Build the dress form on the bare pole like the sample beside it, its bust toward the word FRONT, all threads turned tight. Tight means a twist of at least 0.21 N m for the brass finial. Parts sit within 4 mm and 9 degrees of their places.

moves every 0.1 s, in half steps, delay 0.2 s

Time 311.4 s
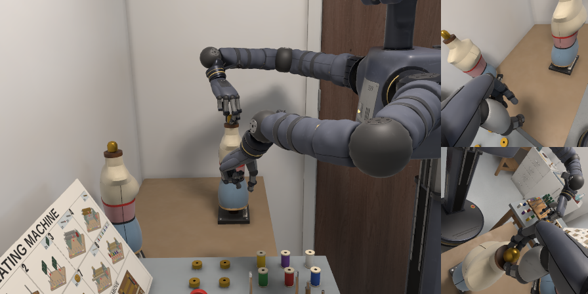C517 R505580597500600500540500409023t515527624i523566625m506565625r490540565l479539559e561539657 L511603507516597520580500441010t514471624i515435626m506456574r490460566l479461560e560550412

R502498500500604502500t503513496r500500497l501501498
R502498498500604502500m499495498l501501498
R500498498500598502500t503514496i499492498m499494498r500500497l500501498
R500498498498592502500r500500497l500500498e540486515
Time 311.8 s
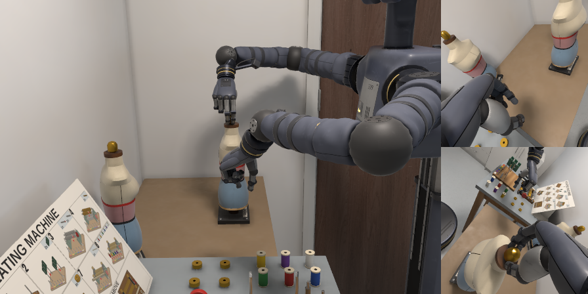C517 R505580597500600501473501404021t514529623i523566625m507565624r490540561l479540556e575538666 L511603508516597520580500441010t514471624i515435626m506456574r490460566l479461560e560550412

R501498496498588502500
R501498496500586500500t503515496r500501497l500501498
R498498498500586500500
R498498498502590500500
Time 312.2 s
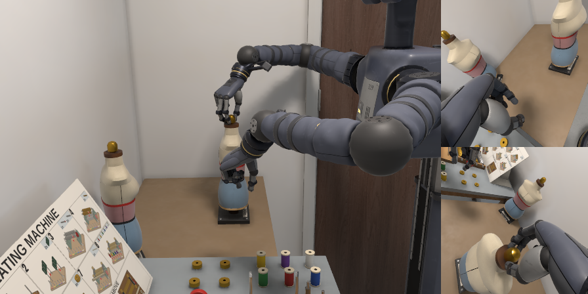C517 R506580597501600500418500443020t513529623i523565625m506564624r490540559l479540553e581536668 L511603508516597520580500441010t514471624i515435626m506456574r490460566l479461560e560550412

R498498498502594500500t504515496r500501499l500501499e451472473
R499498496502600502500
R496498498502604502500
R496498498502606500500r499502499
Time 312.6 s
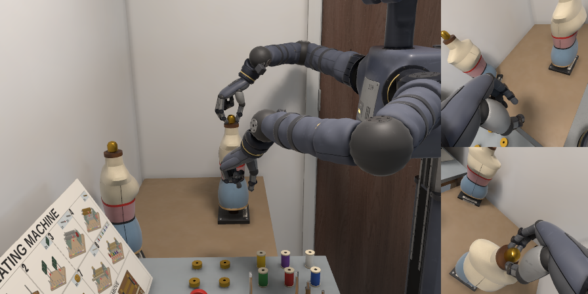C517 R506580597501600499400501509020t513529624i524564625m506564624r490541557l478541552e572531663 L511603508515597520580500441010t514471624i515435626m506456574r490460566l479461560e560550412

R496498498502604498500t504513497i499495499m500496499r500501499e416472431
R496498498502582500500t501505499i500498500m500498500r500501500e440462438
R498498500502556500500t500499500i500501500m500501500r500499500e466458453
R498498500502530500500t500498500i500503500m500502500
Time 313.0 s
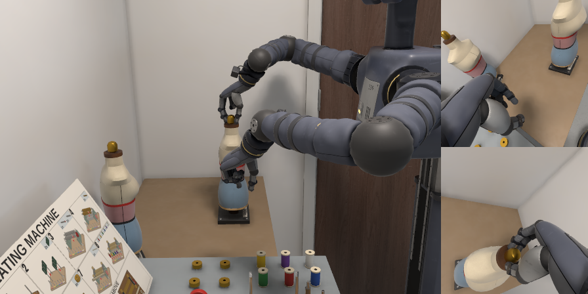C517 R506580597500600499434501575021t513529624i523564625m506564624r490543556l478542551e556525650 L511603507515597520580500441010t514471624i515435626m506456574r490460566l479461560e560550412

Rt501497500i500504500m500503500r500499500
R500498500500502498500
Rt501498500
Rt501498500i500501500m500502500r500500503l500499501
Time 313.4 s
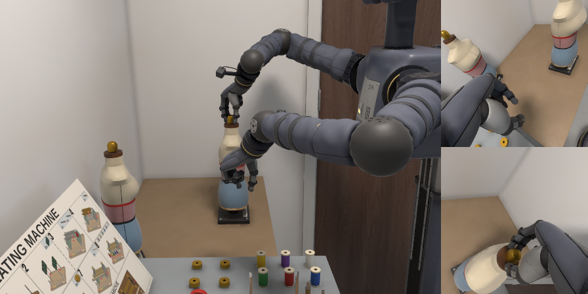C517 R505580597500600500449500586027t513526624i524567625m506567625r490542556l478542551e554522647 L511603507516597520580500441010t514471624i515435626m506456574r490460566l479461560e560550412

R500500500500498500500i500502500r500499504l501498505
R500500500500484500500m501502500r500499507l500499504
R500500502500464500500t501499500l501498504e523498521
R500500502500438500500i500501500m501501500r500500504l501498503
